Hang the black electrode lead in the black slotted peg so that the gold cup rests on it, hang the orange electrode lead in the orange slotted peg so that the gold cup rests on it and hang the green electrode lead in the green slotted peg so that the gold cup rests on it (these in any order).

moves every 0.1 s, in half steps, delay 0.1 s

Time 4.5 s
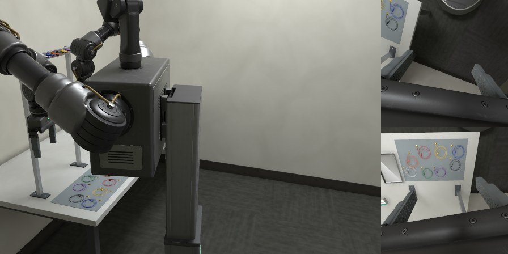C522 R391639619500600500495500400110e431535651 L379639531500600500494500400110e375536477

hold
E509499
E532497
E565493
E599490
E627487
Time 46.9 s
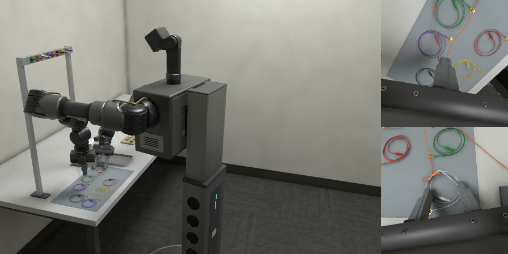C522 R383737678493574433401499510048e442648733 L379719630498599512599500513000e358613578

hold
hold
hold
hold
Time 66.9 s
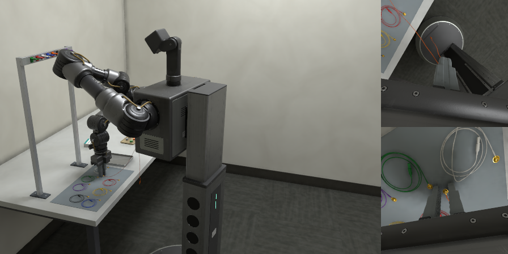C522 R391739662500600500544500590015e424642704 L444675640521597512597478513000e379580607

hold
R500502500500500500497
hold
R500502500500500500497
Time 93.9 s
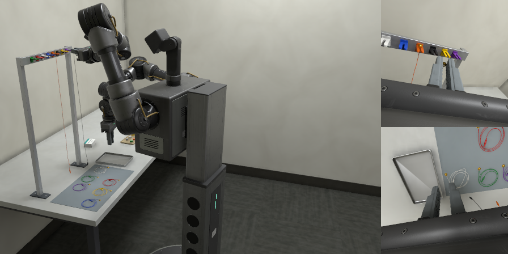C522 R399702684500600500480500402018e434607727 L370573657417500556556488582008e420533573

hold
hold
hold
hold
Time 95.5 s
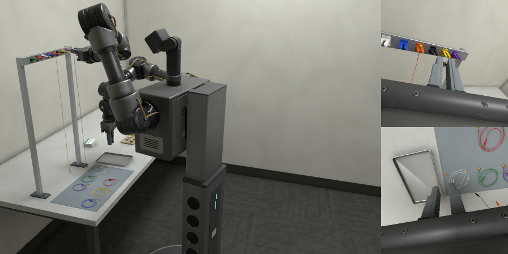C522 R399702684500600500480500402018e434607727 L370573657417500556556488582008e421533573

hold
hold
hold
hold
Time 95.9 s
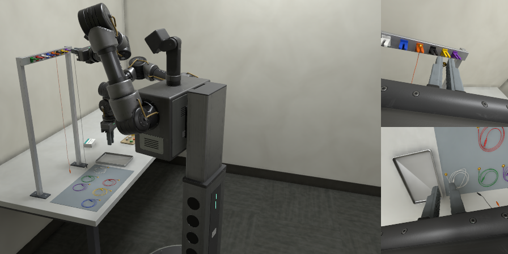C522 R399702684500600500480500402018e434607727 L370573657417500556556488582008e420533573

hold
hold
hold
hold
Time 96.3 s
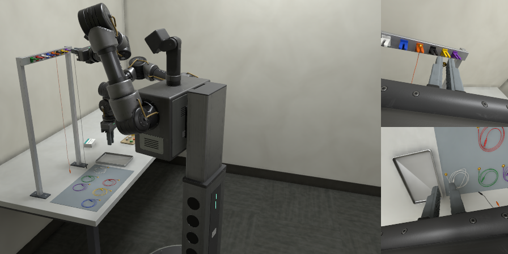C522 R399702684500600500480500402018e434607727 L370573657417500556556488582008e421533573

hold
hold
hold
hold
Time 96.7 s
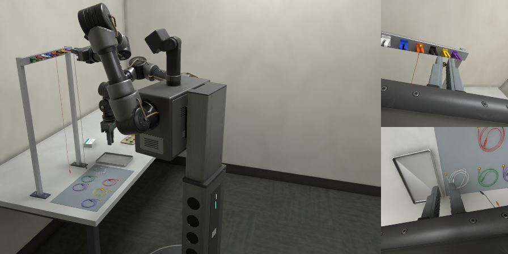C522 R399702684500600500480500402018e434607727 L370573657417500556556488582008e421533573

hold
hold
L496500501
L488500502
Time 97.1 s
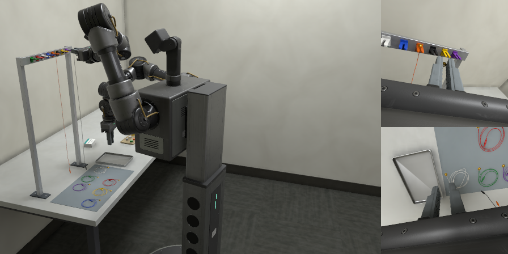C522 R399702684500600500480500402018e434607727 L370573657417500556556488582008e421533573

L474498505
L462498507501502502500
R498504494 L455500509
R495510487 L455500511
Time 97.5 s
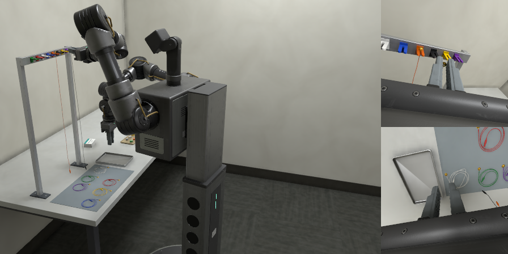C522 R399702684500600500480500402018e434607727 L366573658417500556556488582008e416535572

R493518475 L461500509502502499500
R491526467500502500500 L473498507
R488534453500504500500 L479498505
R484542446 L482500504
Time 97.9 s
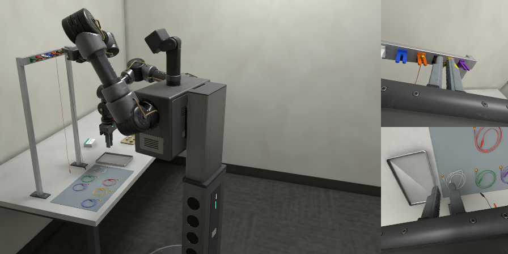C522 R398706679500600500479500402018e430612722 L357573660418500557557487581008e406539570

R480546441498504501500e470532445 L482500504
R476548443498504501500e472536442 L484502503e490506497
R474548443500506500500e475538439 L487504505e493506498
R474548443 L491506503
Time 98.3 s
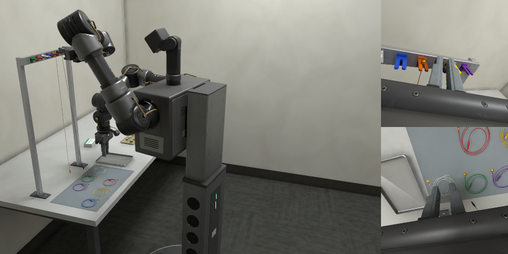C522 R394714669500600500477500403018e426616714 L354573661418500557557487581008e404540570

R473540452500504500500 L494500502
R476534462
R483524476
R490514484
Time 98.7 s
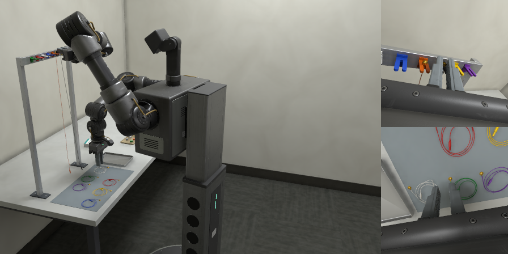C522 R389722660501600500474500403018e422624702 L353574661418500557557487581008e403541569

R497506492
Re501510502
R500500500
R500500500500502500500
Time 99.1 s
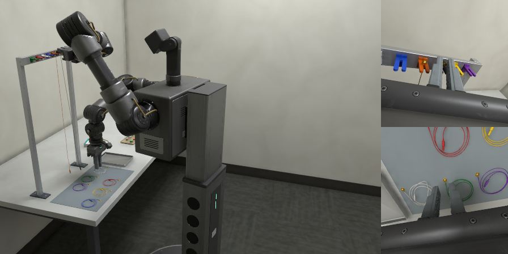C522 R387724658500600500474500403018e421626700 L353574661418500557557487581008e403541569

R500500500
L500500500
hold
hold
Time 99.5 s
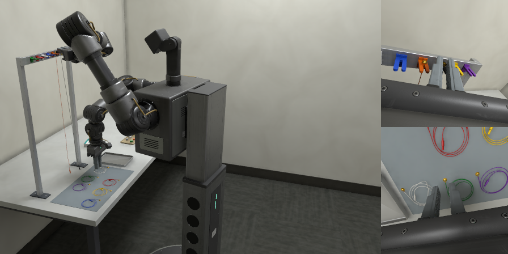C522 R387724658500600500473500404018e421627700 L353574661418500557557487581008e403541569

hold
hold
hold
hold
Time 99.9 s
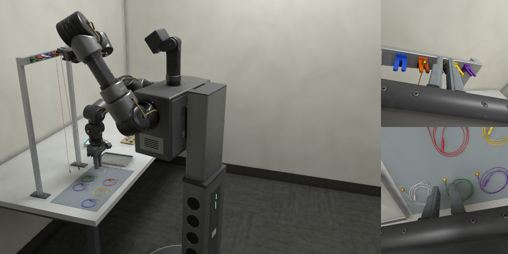C522 R387724658500600500473500404018e421627700 L353574662418500557557487581008e403541569

hold
hold
hold
hold
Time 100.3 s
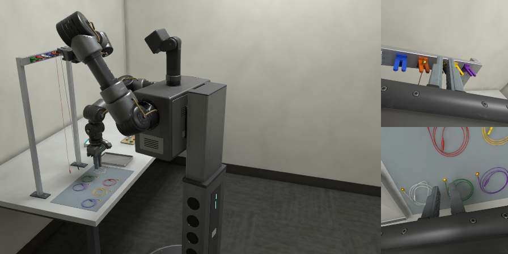C522 R387724658500600500473500404018e421627700 L353574662418500557557487581008e403541569

hold
hold
hold
hold
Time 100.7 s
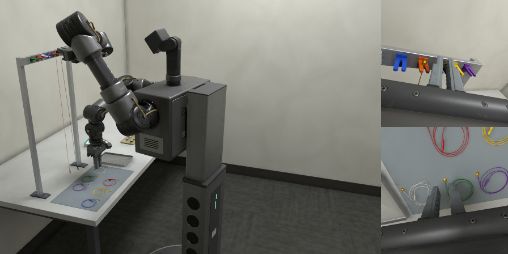C522 R387724658500600500473500404018e421627700 L353574662418500557557487581008e403541569

hold
hold
hold
hold
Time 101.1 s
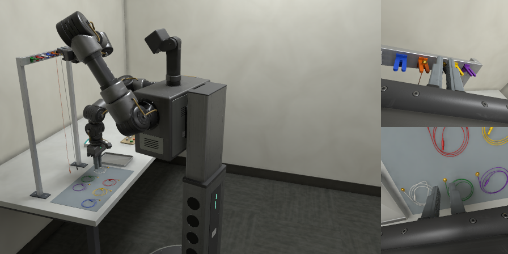C522 R387724658500600500473500404018e421627700 L353574662418500557557487581008e403541569

hold
hold
hold
hold
